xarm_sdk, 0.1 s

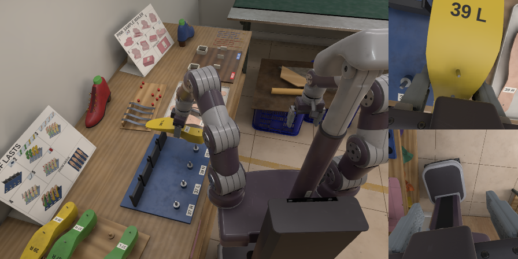R 323 -135 1110, 0 0 -100, 0 -100 0, 94. L 415 367 993, 5 20 -98, 96 -28 -1, 59. Base. Camera -433 267 1946, 66 3 -75, -1 -100 -4
right.set_servo_cartesian([322.5, -135.2, 1110.1, 179.9, 0.1, 0.0])
right.set_gripper_position(850)
left.set_servo_cartesian([414.9, 366.8, 993.1, -179.7, -11.7, 73.8])
left.set_gripper_position(537)
base.move(0.0, 0.0, 0.0)

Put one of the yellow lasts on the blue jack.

right.set_servo_cartesian([322.1, -135.4, 1110.2, 180.0, 0.0, 0.0])
left.set_servo_cartesian([412.7, 366.2, 987.2, -179.7, -11.8, 73.8])
left.set_gripper_position(445)
base.move(0.0, 0.1, 0.0)
